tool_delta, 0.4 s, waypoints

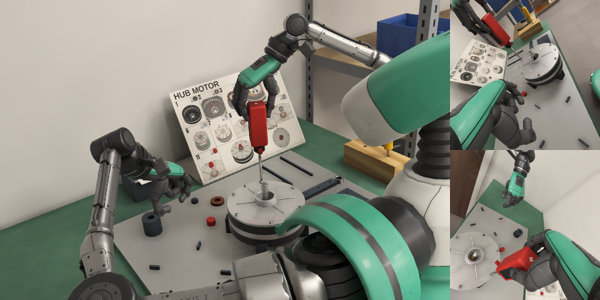R 36 435 1008, -4 100 5, -95 -2 -31, 34, tips 25 24 124, 20 74 126, 3 71 125, -12 63 120, -28 83 110. L -159 551 803, 1 100 0, -62 0 -79, 16, tips 17 -25 106, 17 -69 108, 6 -44 74, -10 -40 66, -21 -39 60. Base. Camera 742, -4 46 88, 100 9 0

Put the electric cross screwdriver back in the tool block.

R495484487500500502486t491540483i500471491m501488495r501497499l500500500 L500500500500500500499t500500500i500500500m500500500r500500500l500500500 B500500500
